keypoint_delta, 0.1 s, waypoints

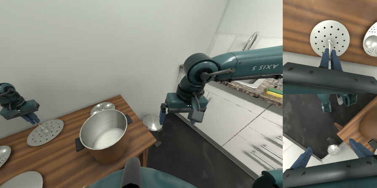R 136 301 219, -1 100 1, -100 -1 -3, 110. L -588 439 318, 0 100 0, -85 0 -53, 8. Base. Camera 551, 0 62 79, 100 0 0

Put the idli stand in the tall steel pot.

R500499501499501499499500497 L500471501506500503494500494 B500501500
